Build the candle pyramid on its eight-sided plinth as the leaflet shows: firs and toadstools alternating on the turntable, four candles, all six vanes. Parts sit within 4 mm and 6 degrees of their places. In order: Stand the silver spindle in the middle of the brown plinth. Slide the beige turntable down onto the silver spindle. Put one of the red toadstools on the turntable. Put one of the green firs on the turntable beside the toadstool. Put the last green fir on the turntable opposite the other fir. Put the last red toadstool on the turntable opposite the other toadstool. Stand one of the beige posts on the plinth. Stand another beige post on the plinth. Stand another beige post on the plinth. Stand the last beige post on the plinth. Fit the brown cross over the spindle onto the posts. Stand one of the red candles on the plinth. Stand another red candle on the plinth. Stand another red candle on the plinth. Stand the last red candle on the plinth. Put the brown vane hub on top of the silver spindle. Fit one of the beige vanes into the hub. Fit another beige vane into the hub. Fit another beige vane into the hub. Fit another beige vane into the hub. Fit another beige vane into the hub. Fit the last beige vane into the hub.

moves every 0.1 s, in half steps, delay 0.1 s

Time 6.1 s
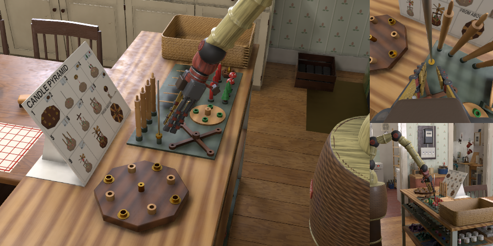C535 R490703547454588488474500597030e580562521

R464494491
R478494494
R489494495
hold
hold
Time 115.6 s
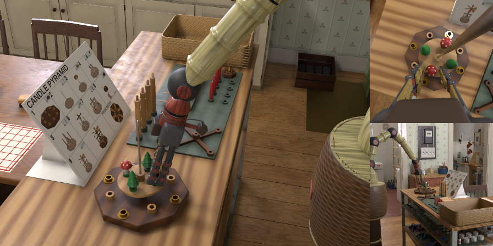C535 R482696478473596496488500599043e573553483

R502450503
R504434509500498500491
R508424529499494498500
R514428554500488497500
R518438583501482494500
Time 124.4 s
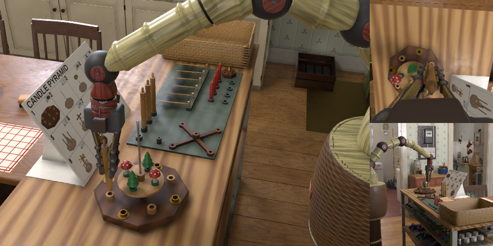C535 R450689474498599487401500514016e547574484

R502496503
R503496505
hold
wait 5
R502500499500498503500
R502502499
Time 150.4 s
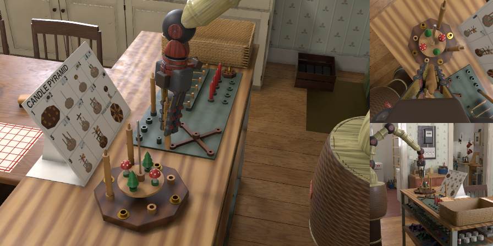C535 R490671494490599492431499573016e583543492

R477492389498510501500
R462500399498510501500
R459518416498508501500
R466542436497506500500
R478560459498504501500
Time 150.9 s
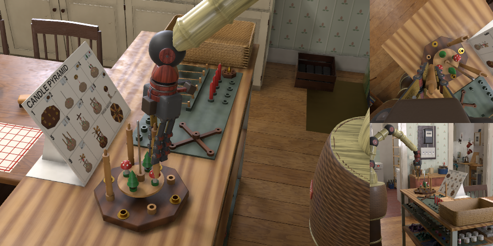C535 R482673467489599493438499578016e578545480

R488566477
R497556490
R500538497
R501520502
R502510503
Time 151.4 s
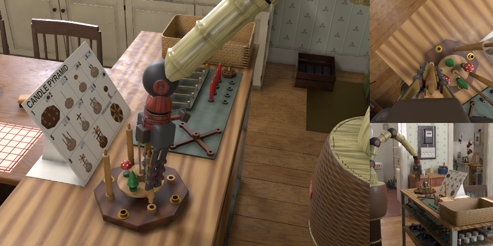C535 R479687461489599493439499579016e570553477

R501500502500502500500
hold
R501496502500500500500
hold
hold
R504496502
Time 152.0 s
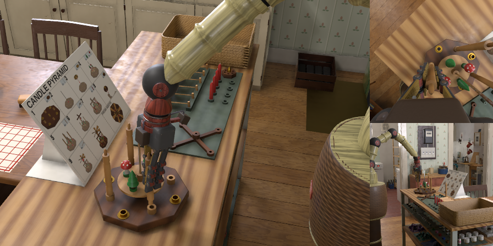C535 R479688461489599493439499580016e569554476

hold
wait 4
R503498505
R503498508
R503496505
hold
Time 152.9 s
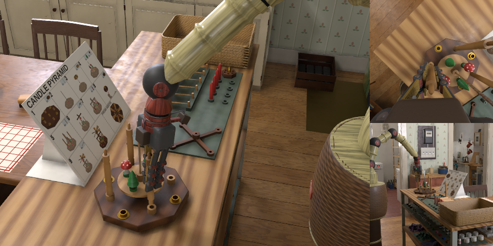C535 R479689462489599493439499580016e569554477

hold
hold
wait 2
R504500502498500501500
R506504501
R506508501
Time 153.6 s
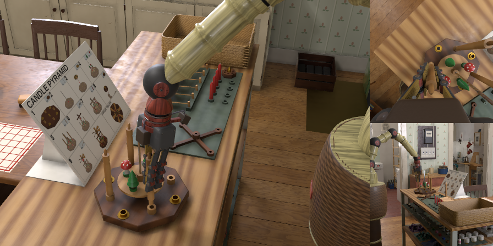C535 R479689462489599492439499580016e569554477

R503508500
R503506500
R503502500
R504502502
R504504502
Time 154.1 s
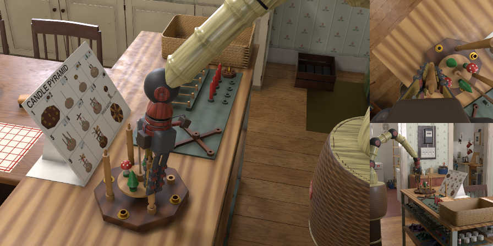C535 R480691462489599492439499580016e568555477

R502506503
R501506502
R501504502
R503498500
hold
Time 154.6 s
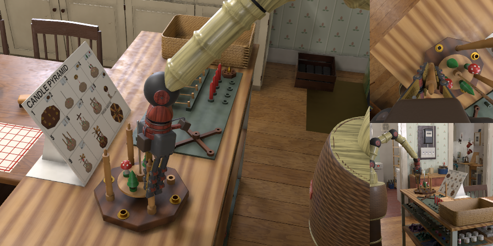C535 R480694462489599492439499580016e567556477

hold
R504502502
R501510502
R501512502
R503508500498500501518
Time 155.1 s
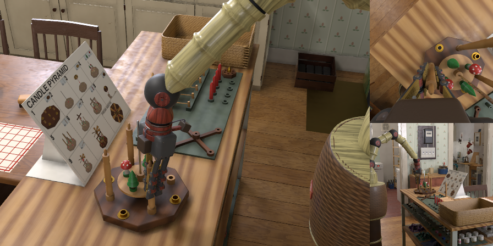C535 R480695462489599492439499579016e566557477

R504502502
hold
R503500500
hold
hold
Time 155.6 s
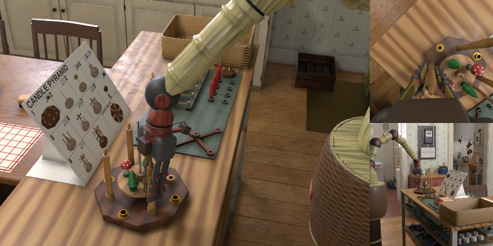C535 R480697462488599491439500579029e566558477

hold
hold
hold
hold
hold
